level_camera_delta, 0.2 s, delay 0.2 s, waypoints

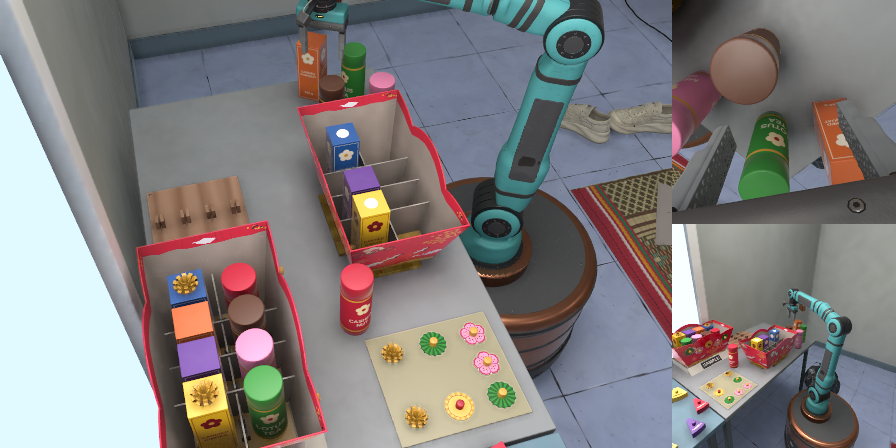R -26 968 1334, 0 100 -1, -97 0 25, 78. Base. Camera 1188, 0 77 64, 100 -1 0

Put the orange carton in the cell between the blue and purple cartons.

R481505576501508500500 B500500500
